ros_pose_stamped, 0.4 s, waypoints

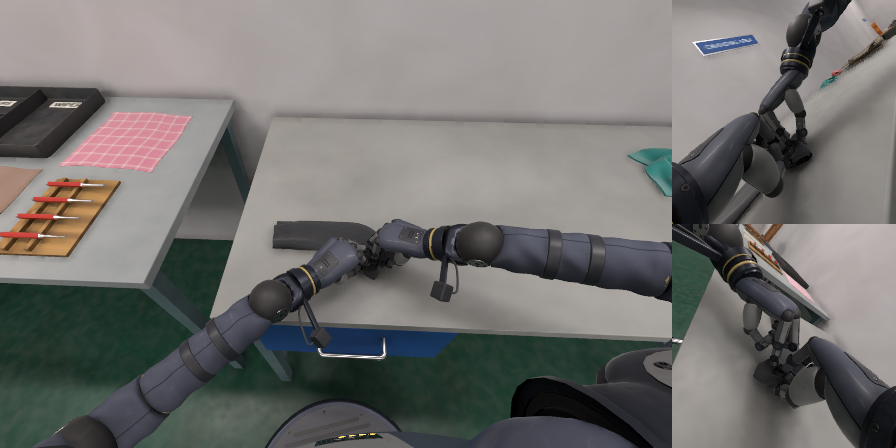R 428 -176 824, 19 20 -96, 65 71 28, 6, tips 15 33 125, 22 53 126, 3 55 126, -13 48 122, -28 49 110. L 425 -141 826, 30 -60 -74, -33 66 -67, 0, tips 21 -44 80, 17 -50 125, 6 -43 75, -10 -40 66, -22 -38 60. Base. Head -12 52. Camera 123 -15 1374, 60 -13 -79, -21 -98 0
right_pose: {position: {x: 0.4283, y: -0.1760, z: 0.8238}, orientation: {x: 0.359, y: 0.923, z: 0.129, w: 0.053}}
right_gripper: {position: 0.0056}
right_thumb: {thumb_x: 0.0151, thumb_y: 0.0331, thumb_z: 0.1254}
right_index: {index_x: 0.0219, index_y: 0.0528, index_z: 0.1263}
right_middle: {middle_x: 0.0034, middle_y: 0.0545, middle_z: 0.1260}
right_ring: {ring_x: -0.0126, ring_y: 0.0482, ring_z: 0.1224}
right_little: {little_x: -0.0280, little_y: 0.0491, little_z: 0.1096}
left_pose: {position: {x: 0.4248, y: -0.1412, z: 0.8262}, orientation: {x: -0.215, y: 0.908, z: -0.351, w: 0.081}}
left_gripper: {position: 0.0000}
left_thumb: {thumb_x: 0.0213, thumb_y: -0.0443, thumb_z: 0.0803}
left_index: {index_x: 0.0169, index_y: -0.0497, index_z: 0.1250}
left_middle: {middle_x: 0.0061, middle_y: -0.0435, middle_z: 0.0745}
left_ring: {ring_x: -0.0101, ring_y: -0.0401, ring_z: 0.0661}
left_little: {little_x: -0.0220, little_y: -0.0385, little_z: 0.0595}
base: {forward: 0.0000, left: 0.0000, turn_left: 0.000}
head: {pan: -0.209, tilt: 0.907}

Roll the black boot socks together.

right_pose: {position: {x: 0.4282, y: -0.1769, z: 0.8213}, orientation: {x: 0.360, y: 0.923, z: 0.127, w: 0.051}}
right_gripper: {position: 0.0000}
right_thumb: {thumb_x: 0.0161, thumb_y: 0.0465, thumb_z: 0.1215}
right_index: {index_x: 0.0203, index_y: 0.0438, index_z: 0.1236}
right_middle: {middle_x: 0.0046, middle_y: 0.0512, middle_z: 0.1246}
right_ring: {ring_x: -0.0124, ring_y: 0.0473, ring_z: 0.1220}
right_little: {little_x: -0.0280, little_y: 0.0490, little_z: 0.1096}
left_pose: {position: {x: 0.4243, y: -0.1397, z: 0.8300}, orientation: {x: -0.215, y: 0.908, z: -0.351, w: 0.081}}
left_thumb: {thumb_x: 0.0213, thumb_y: -0.0449, thumb_z: 0.0805}
left_index: {index_x: 0.0167, index_y: -0.0490, index_z: 0.1248}
left_middle: {middle_x: 0.0061, middle_y: -0.0435, middle_z: 0.0744}
left_ring: {ring_x: -0.0100, ring_y: -0.0401, ring_z: 0.0660}
left_little: {little_x: -0.0226, little_y: -0.0382, little_z: 0.0601}
base: {forward: 0.0000, left: 0.0000, turn_left: 0.001}
head: {pan: -0.207, tilt: 0.906}
